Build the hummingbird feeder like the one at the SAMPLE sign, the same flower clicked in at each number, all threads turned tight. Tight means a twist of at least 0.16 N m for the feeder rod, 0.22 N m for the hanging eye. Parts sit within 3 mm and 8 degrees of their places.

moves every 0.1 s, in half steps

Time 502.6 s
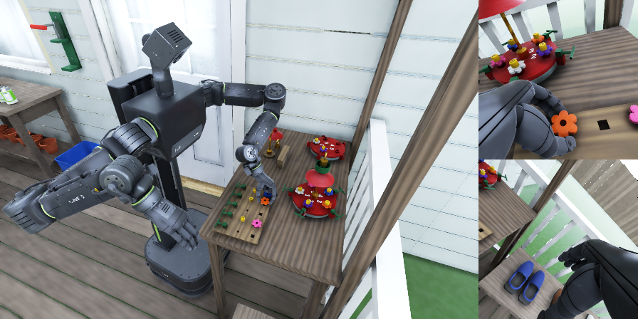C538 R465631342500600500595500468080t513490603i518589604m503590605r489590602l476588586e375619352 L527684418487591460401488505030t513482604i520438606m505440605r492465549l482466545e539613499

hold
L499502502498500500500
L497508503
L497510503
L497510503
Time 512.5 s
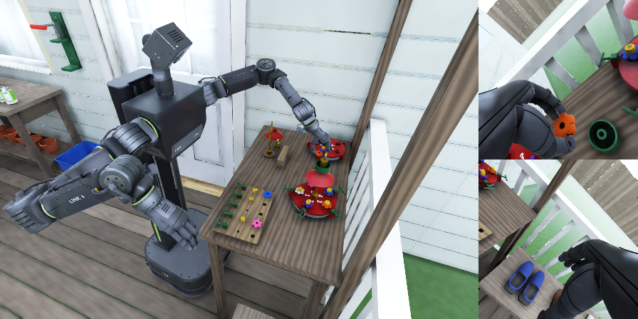C538 R465631342500600500595500468080t513490603i518589604m503590605r489590602l476588586e375619352 L592663471502600498407502538031t513482604i520439605m505439605r492465547l482465543e532601544

L602506588500512498500
L602506588500512498500
L602506586500512498500
L596510581500512498500
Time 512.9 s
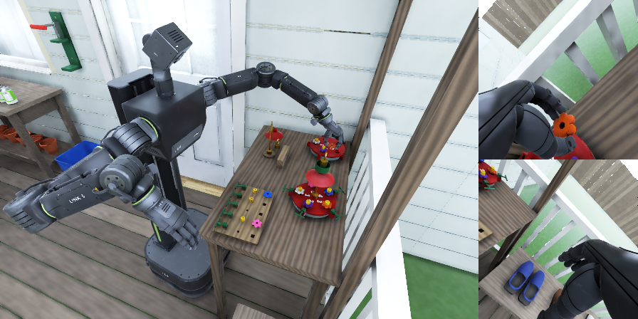C538 R465631342500600500595500468080t513490603i518589604m503590605r489590602l476588586e375619352 L611665487502600498411503545031t513482604i520439605m505439605r492465547l482465543e532606545

L575522562501510498500
L547534540
L521530518
L506514507500500498500
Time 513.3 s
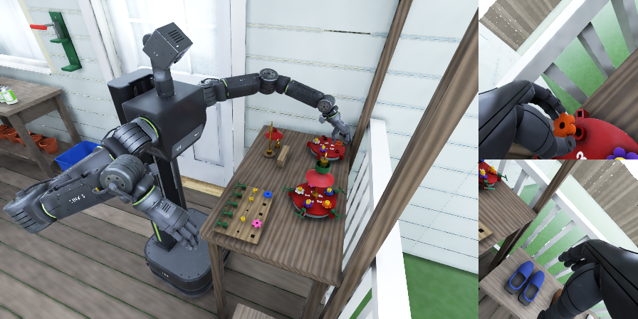C538 R465631342500600500595500468080t513490603i518589604m503590605r489590602l476588586e375619352 L621670496502600498413503549031t513482604i520439605m505439605r492465547l482465543e534612540

L500502500t502492498r499499499
Lt502493499i499504500m500503500r499499500
hold
Lt500493499
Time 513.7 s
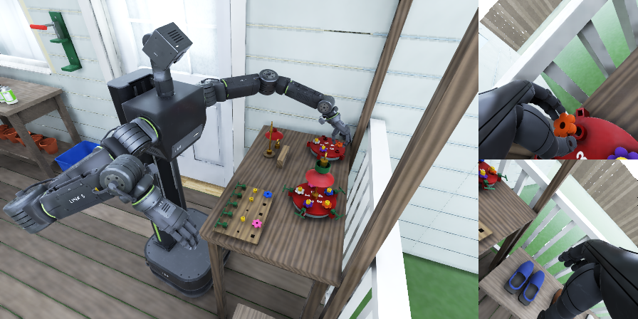C538 R465631342500600500595500468080t513490603i518589604m503590605r489590602l476588586e375619352 L622670496503600498413504549032t514483604i520438605m505439605r491464547l482465543e535612540

hold
L496498499
L495498497
hold
